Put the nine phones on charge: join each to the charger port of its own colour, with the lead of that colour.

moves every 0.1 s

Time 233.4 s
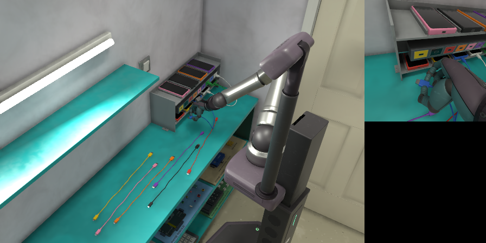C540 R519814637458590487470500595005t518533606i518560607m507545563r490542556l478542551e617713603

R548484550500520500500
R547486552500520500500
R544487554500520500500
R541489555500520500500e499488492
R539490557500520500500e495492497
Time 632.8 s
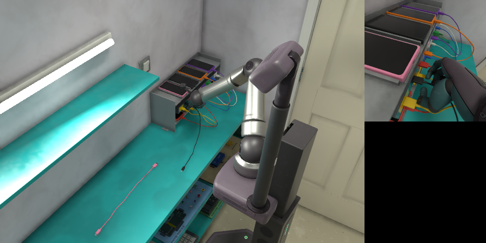C540 R516810655460588526556501583012t518529606i517568609m506544572r490540565l479539559e583707588

Ri501497499l500500501
Ri501497499
Rt500501500i500498499
hold
hold
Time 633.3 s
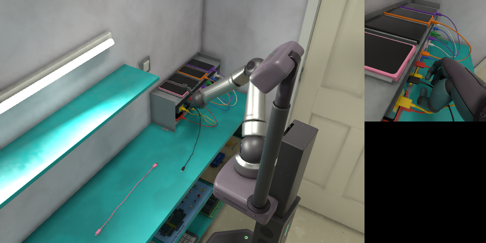C540 R518809654461588527556500583010t518530606i517565608m506544574r490540566l478539560e584707587

R501499499
hold
R501500499
R501500499
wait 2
R508487493
R514476487500499500500t500496500i500503500
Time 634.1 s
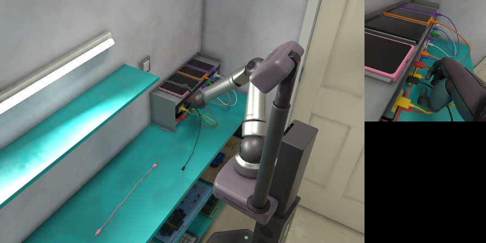C540 R519808653460588527556500583010t518530606i517565608m506544574r490540566l478539560e584706587

R516471479500495500500
R512476471500489499500
R505486465499483499500
R499492461499479498500e519483480
R496497458499477499500e519487483
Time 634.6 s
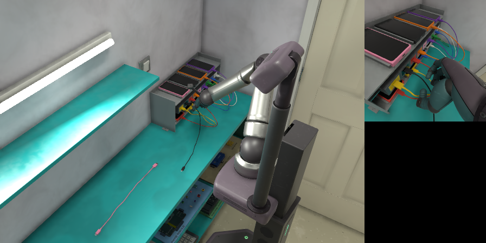C540 R521801641458589518540500592015t518526606i517568608m506544574r490540566l478539560e591696577

R495499457500476499500e519490485
R494500457500475499500e518492486
R494502458500475499500
R494503459500475499500
R495505460500475499500
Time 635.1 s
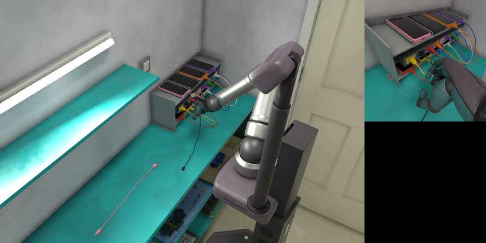C540 R519801624455589504507500600015t518526606i517568608m506544574r490540566l478539560e598693572

R495507460500475499500
R494509460500475499500
R494512460500475499500
R494514460500476499500
R494517460500476499500
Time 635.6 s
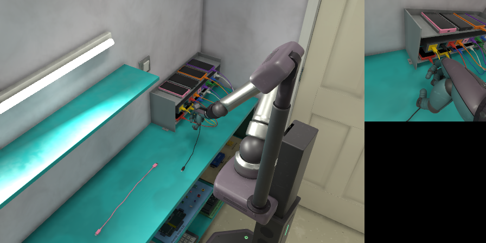C540 R516806608458590489473500596015t518526606i517568608m506544574r490540566l478539560e605696572

R494518460500476499500
R494520460500475499500
R494521461501475499500
R494522462501475499500
R494523462501476499500
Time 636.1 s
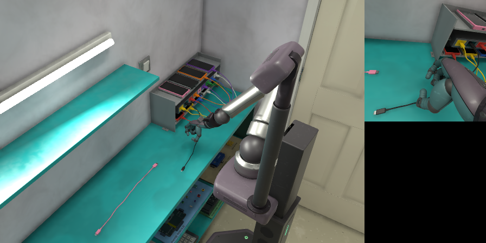C540 R514814592466591476442500582015t518526606i517568608m506544574r490540566l478539560e610704577

R494524463501476499500
R494524463501476499500
R494525464501475499500
R494526465501475499500
R494527466501475499500
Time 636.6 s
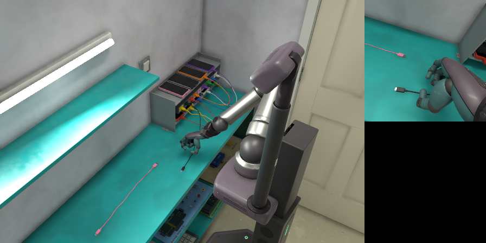C540 R511824577477592468418500558015t518526606i517568608m506544574r490540566l478539560e609714585

R495526469501477499500
R497519478500483500500
R498511487500491500500
R500504495
hold
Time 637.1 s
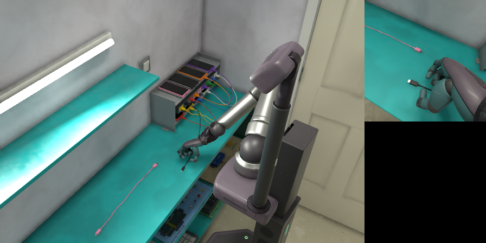C540 R510831570483592465409500542015t518526606i517568608m506544574r490540566l478539560e605721590

hold
hold
hold
hold
R499499500
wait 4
R496506494t500502499i500498499
R491512489t500507498i501494498m500500498r500500498l501501498
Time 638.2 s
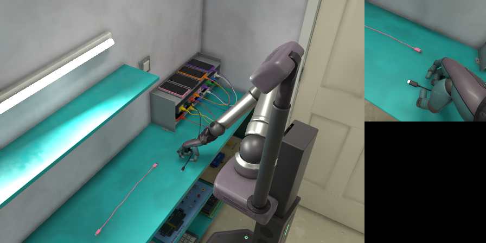C540 R510831571483592465409500542015t518526606i517567608m506544574r490540566l478539560e605721590

R488518485t500503499i500497499m500499500r500500499l501500500
R488520486t500507498i501493498m500500498r500500498l500501498e487525515
R491520490t500498501i500502501m500500501r500500501l500500501e491525513
R495519493e495525510
R498517497i499504502m500500502
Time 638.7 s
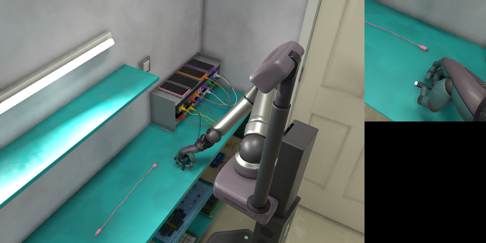C540 R506838566483592465409500542009t518530605i518564607m506544573r490540565l479539559e600730595

R500514498t500498501
R500509499
hold
Rt500505500i501495500
hold
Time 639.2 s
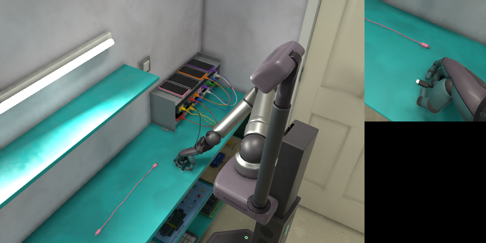C540 R505841566483592465409500542010t518529606i518565607m506544574r490540566l479539560e600734596

hold
Rt499502501i500496501
Ri500496501
Rt499502501i500496501
Rt499503500i500495500
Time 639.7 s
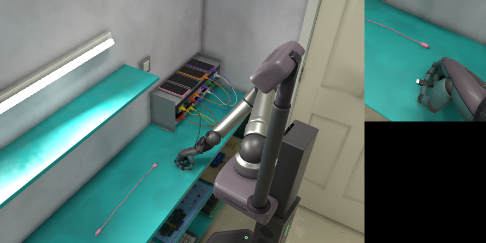C540 R505841566483592465409500542003t518533606i519558608m506544574r490540566l479539560e600734596

Rt499501499i500498499
Rt500506497i501494497m500500497r500500498l500500498
Rt501511494i502490494r500500497
R501502499t501512494i502488493m500500497r500500497l501500497
R501498499t501513494m500500497r500500497
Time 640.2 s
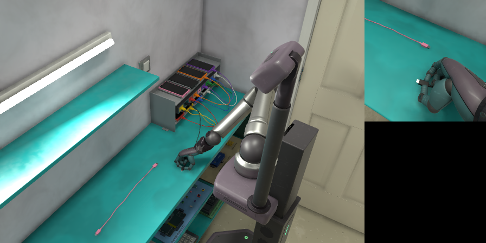C540 R505841566483592465409500542002t519534605i519558607m506544571r490540563l479539557e600734596

R501491499m500500497r500500497l501501498
R501480499m500500497r500500497l501501498
R501471499t500509496i502491496m500500497r500500497l500500498
R501474499t500505498i501494498m500500497l500500498
Rm500500497r500501497l500500498
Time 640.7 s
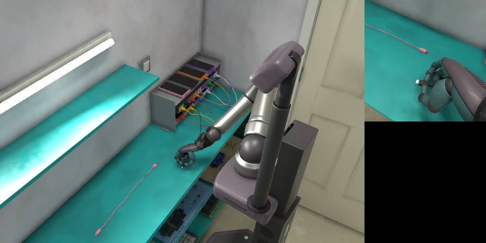C540 R506834566483592465409500542001t518534606i519558608m506544566r490540559l479540553e600726594

Ri500494497m500500497l500501498
R500498499m500501498
hold
Rm500501499r499501499l500501499
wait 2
R503494504500505500500
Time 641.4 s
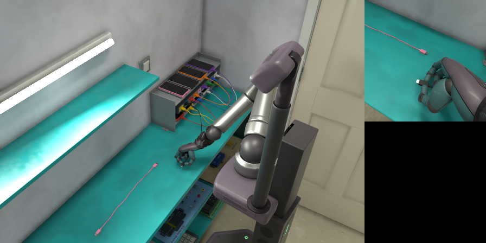C540 R505833566483592465409500542002t518534606i518558608m506545563r490542556l478542551e600724593

R506485512499512501500
R509476519498519501500
R511472522498523501500
R512471523498525501500
R512471524498525502500
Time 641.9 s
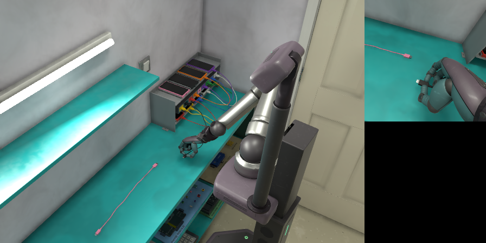C540 R509824573473591468424500565002t518534606i518558608m506545563r490542556l478542551e606718588

R512471525499525502500e522480478
R513472527499525502500e518479478
R514472530499525501500e513475477
R515473534499525501500e507471476
R515473537500525501500e502470475
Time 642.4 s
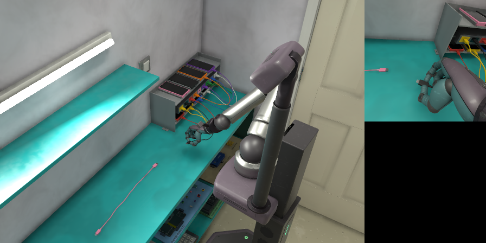C540 R514813586462590478451500587002t518534606i518558608m506545563r490542556l478542551e613708579

R515474539500525500500e498469475
R515474539500525500500e493469476
R515475540500525500500e489469476
R515475540500525500500e485469477
R515475540500525500500
